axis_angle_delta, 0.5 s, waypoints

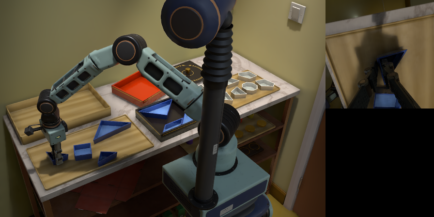R 475 407 854, 9 1 -100, 99 7 9, 13. Base. Camera -622 629 1830, 69 -44 -58, -54 -84 1

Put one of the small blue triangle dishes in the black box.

position: 0.0 0.0 0.0; gripper: 0.0
base: 0.0 0.0 0.0
